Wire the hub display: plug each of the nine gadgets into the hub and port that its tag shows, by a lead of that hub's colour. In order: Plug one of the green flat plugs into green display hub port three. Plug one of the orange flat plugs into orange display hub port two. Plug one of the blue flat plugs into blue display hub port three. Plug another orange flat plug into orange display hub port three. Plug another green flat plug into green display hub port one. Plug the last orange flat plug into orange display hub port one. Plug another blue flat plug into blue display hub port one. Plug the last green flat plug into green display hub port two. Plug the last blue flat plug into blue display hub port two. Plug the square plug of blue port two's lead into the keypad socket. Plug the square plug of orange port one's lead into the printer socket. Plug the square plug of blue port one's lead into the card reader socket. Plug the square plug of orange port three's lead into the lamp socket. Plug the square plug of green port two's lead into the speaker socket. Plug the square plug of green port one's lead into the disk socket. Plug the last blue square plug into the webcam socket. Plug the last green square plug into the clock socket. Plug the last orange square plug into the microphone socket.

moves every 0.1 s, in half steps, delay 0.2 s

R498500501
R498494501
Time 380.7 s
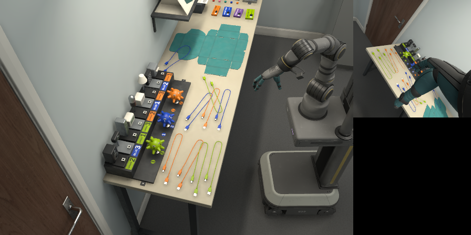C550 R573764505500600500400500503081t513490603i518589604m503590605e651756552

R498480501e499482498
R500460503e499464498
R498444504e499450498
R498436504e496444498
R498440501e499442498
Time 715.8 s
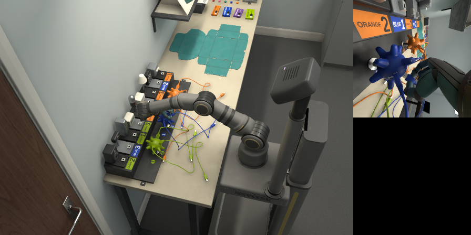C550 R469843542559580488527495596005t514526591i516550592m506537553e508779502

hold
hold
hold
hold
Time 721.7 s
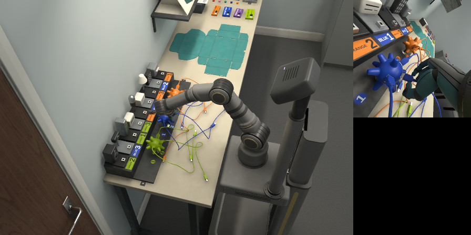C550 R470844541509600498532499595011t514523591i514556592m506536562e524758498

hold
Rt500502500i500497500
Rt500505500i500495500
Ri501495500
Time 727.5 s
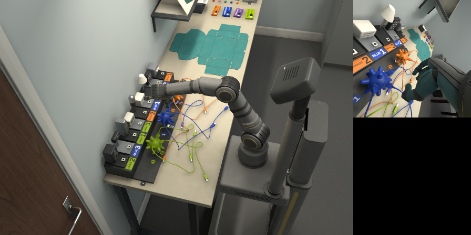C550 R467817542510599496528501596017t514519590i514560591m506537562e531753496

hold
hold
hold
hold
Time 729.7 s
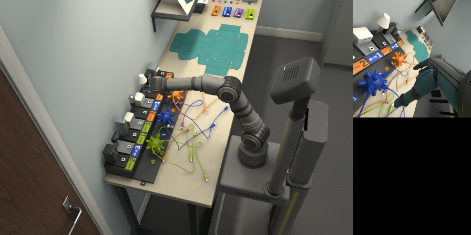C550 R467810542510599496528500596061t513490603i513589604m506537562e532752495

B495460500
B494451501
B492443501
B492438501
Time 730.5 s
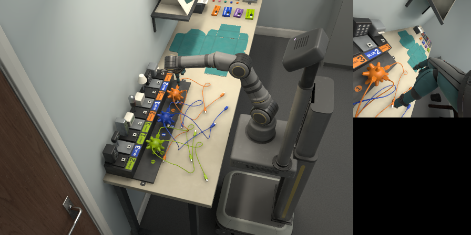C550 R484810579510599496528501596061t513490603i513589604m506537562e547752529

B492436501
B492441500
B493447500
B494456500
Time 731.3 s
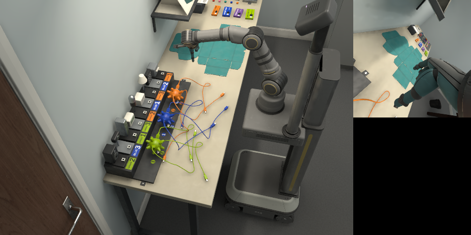C550 R503810621510599496528501596061t513490603i513589604m506537562e567752573

hold
hold
hold
hold
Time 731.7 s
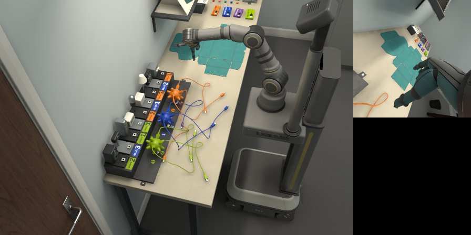C550 R503810623510599496528501596061t513490603i513589604m506537562e568752577

hold
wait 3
R509500481500486500500t500511502i500495502
R519500461500468497500t500517502i500489502
R530498436502442496500t500516501i500487501
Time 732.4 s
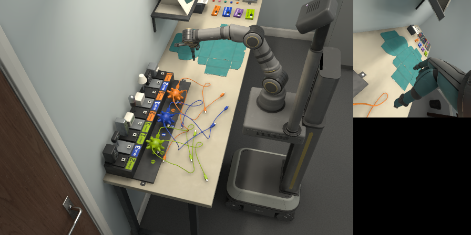C550 R503810623510599496528501596060t513490603i513589604m506537562e568752577

R540498419503422493500t500511500i500488500
R540498412500408490500t500510500i500490500
R534500414501400487500t500513500i500489500
R518502423498400484500i500489500
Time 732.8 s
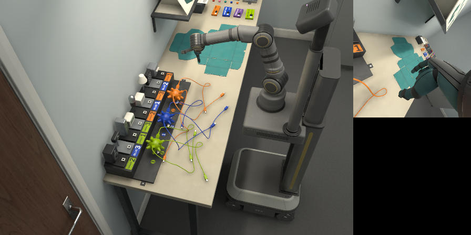C550 R508810613513599501497499600035t513508605i513573605m506537562e578747570

R502502432497400482500t500507500i500489500
R491500440496404481500t500505499i501493499
R483500446494408482500t499500500i500497500
R480498453494414482500t500503499i500495499
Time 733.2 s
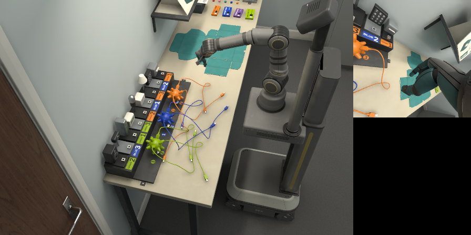C550 R511810601519598509446503584017t513519605i513560606m506537562e592743561

R483500456494420482500t500512497i501486497m500500498
R488500459493422480500t499500500i499500500m499500500
R493500460493424480500t499497501i499505501m500500501
R499500458492426479500
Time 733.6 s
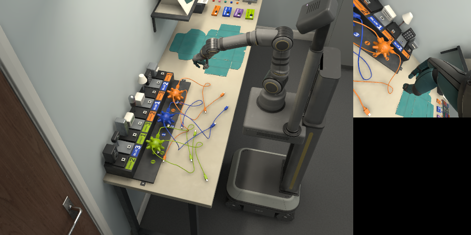C550 R508810593523596516415512551005t513526603i514550604m506537561e596743558

R508502457491426477500
R516504454491424474500
R525504450490420473500
R537508446488416469500
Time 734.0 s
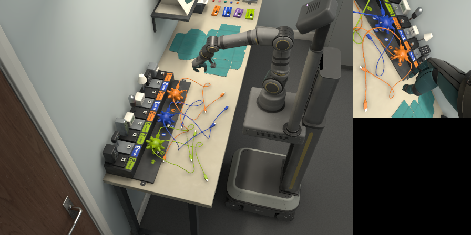C550 R509810587527594522404524513014t512521605i513558605m506537563e596743559

R548512440485410466500
R560520436483408463500
R567526436482406459500
R571538441480406455500
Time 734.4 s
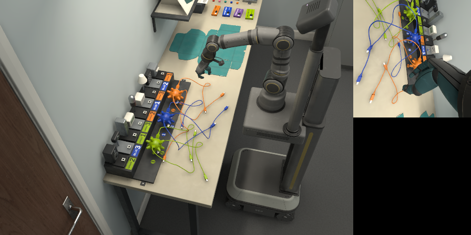C550 R515812578530591529413539468014t512521605i513558605m506537563e597743559

R568548448479408454500
R561558455478408452500
R553564461476410450500
R543568467477412448500
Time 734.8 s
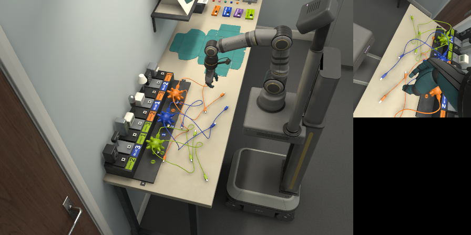C550 R526817569534586537451550429014t512521605i513558605m506537563e595743560

R530572470476414446500
R521576475474414444500
R515580477472416444500
R514586478470418442500
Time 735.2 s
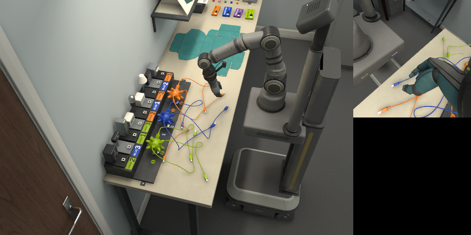C550 R532828563539581544504546411014t512521605i513558605m506537563e583745563

R514592478472420441500
R513596481473428443500
R512596486475436449500
R512586496480454463500
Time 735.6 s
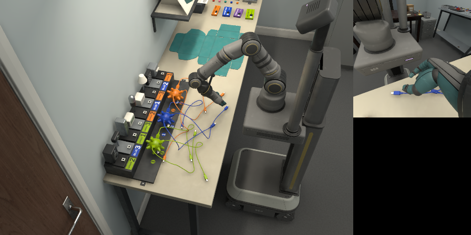C550 R535841560543575550555523419014t512521605i513558605m506537563e563754566

R510574507488470477500
R508552511493486488500
R504532512
R501516509499498498500
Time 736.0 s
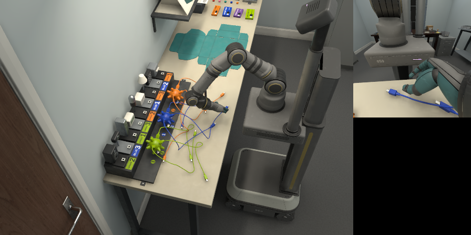C550 R537855559545571554576502435014t512521605i513558605m506537563e548767566

hold
hold
hold
hold
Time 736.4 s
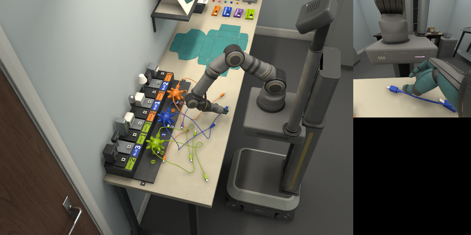C550 R537858561545571554577500436014t512521605i513558605m506537563e545770566

R492506516
R488514531500500503500
R494524539
R505528538
R516534533
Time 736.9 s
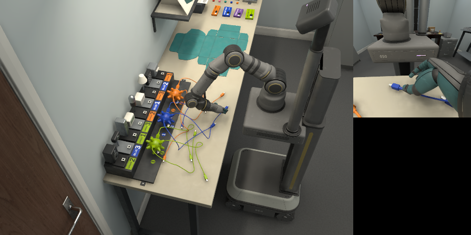C550 R536859563545572554577500436014t512521605i513558605m506537563e545770567

R521538529
R519534526
R514526519
R508516511
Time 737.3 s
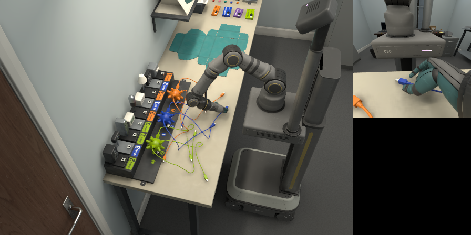C550 R538864568544572554577501436014t512521605i513558605m506537563e544772569

Rt500504500i500497500
Rt500507500i500494500
hold
Rt500506500i501494500
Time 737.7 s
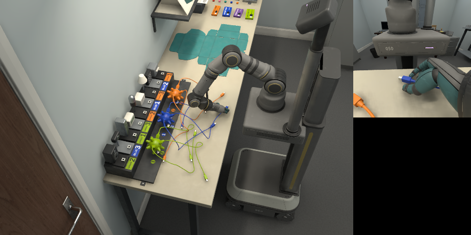C550 R539867570544572554577501436012t513522605i513557606m506537563e543774570

Rt500505500i501494500
Rt500505500i501494500
Rt500504498i501496498
Rt501512495i502488495m500500498
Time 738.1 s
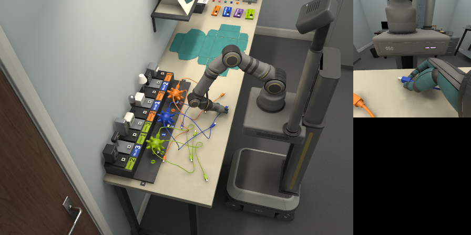C550 R539867570544572554577501436003t513528605i513551606m506537563e543773570

Rt501516493i502485493m500500497
Rt500510497i501491497
Rm500500497
R500494500
